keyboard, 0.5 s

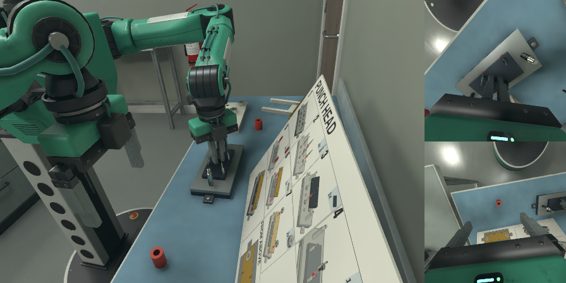R -173 241 286, 0 100 0, 26 0 97, 110. L -37 408 558, 0 100 -1, 92 0 39, 9. Base. Camera 454, -7 54 84, 99 13 0

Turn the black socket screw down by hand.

L> d1 e8 x8
